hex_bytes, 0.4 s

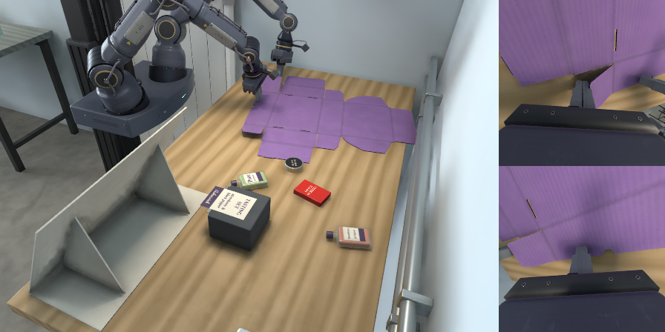R 38 668 1259, 17 94 30, -45 34 -82, 0. L 119 667 1407, -16 94 -30, -45 -34 -82, 0. Base. Camera 1459, 0 62 78, 100 0 0

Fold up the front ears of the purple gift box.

7B88F47C57F57E07C4FF079A8E98777FC8117C9F45800800800
